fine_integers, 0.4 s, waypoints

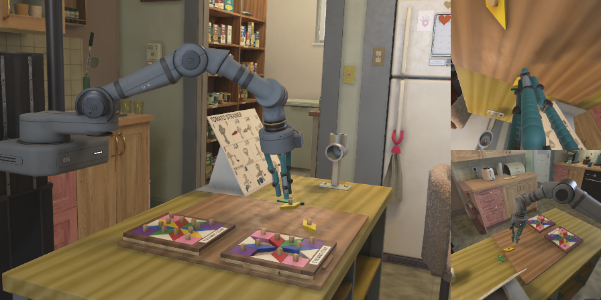R 671 317 894, 9 23 -97, -43 -87 -25, 21. Base. Camera 1115 -1033 1256, -42 89 -17, 90 43 3
67076,31707,89433,-28144,6507,-569,2058,0,0,0

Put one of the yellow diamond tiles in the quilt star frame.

66158,37759,88258,-28492,7056,-637,2061,-1,21,-1
